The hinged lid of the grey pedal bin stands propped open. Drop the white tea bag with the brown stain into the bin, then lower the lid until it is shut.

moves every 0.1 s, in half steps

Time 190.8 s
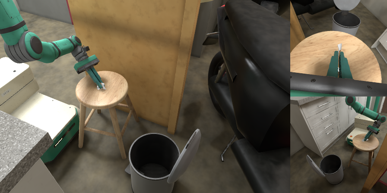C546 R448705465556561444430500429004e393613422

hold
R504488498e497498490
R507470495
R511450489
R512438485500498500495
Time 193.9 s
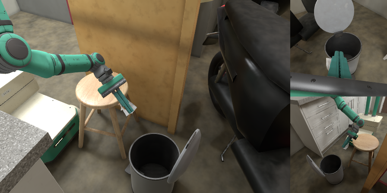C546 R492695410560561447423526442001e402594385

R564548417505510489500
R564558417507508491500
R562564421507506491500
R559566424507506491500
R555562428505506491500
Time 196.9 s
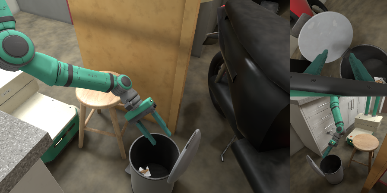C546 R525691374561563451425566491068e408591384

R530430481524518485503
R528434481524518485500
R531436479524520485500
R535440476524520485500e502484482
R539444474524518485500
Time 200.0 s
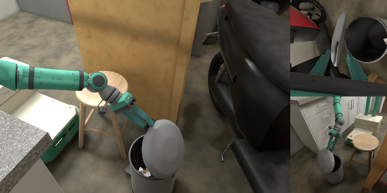C546 R509687387572565477445575538053e372599382

R454574535506490497512
R459582527506490497500
R465582524506492497508
R474580517506492497500
R480576514506494497500
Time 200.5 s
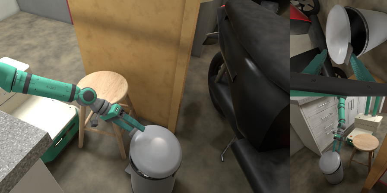C546 R499706394576563486445574538073e366607395

R485568508
R489558507
R493546505
R496534504
R498524502
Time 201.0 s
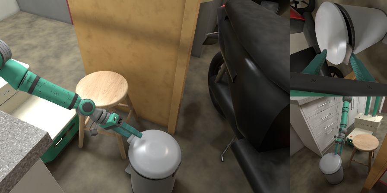C546 R496722396577563489445574538073e369613410

R500518500
R500512500
R500510500
R500508500
R500508500
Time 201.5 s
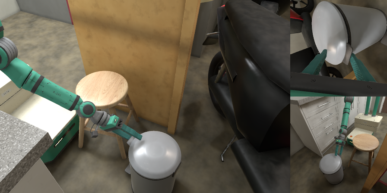C546 R496726396577563489445574538073e372614414

R500508498
R500508498
R500508498500500500500
R500508500
hold
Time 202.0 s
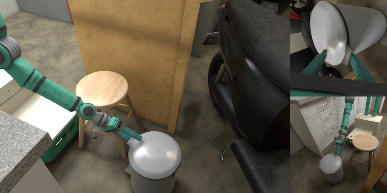C546 R496728396577563489445574538073e374615417

hold
hold
R488486501500500500504
R471474503500500500512
R457468503
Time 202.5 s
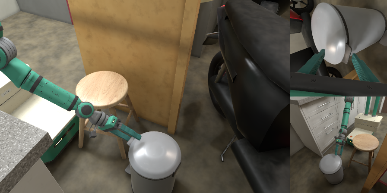C546 R493725396577563489445574538085e369614414

R455464509500498500517
R451458508
R449456508500500500508
R457462507502500500500
R469474506
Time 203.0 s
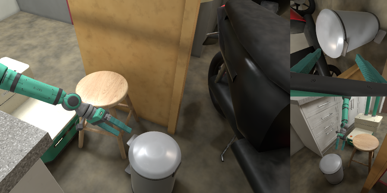C546 R481715398577563489445574538110e351609404

R484486502
hold
hold
hold
hold
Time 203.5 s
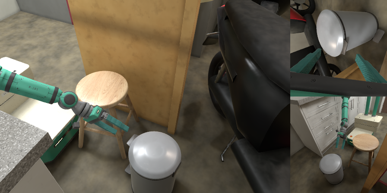C546 R479713398577563489445574538110e348608402

hold
hold
hold
hold
hold
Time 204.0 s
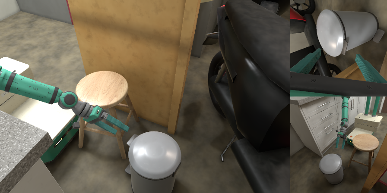C546 R479713398577563489445574538110e348608402

done
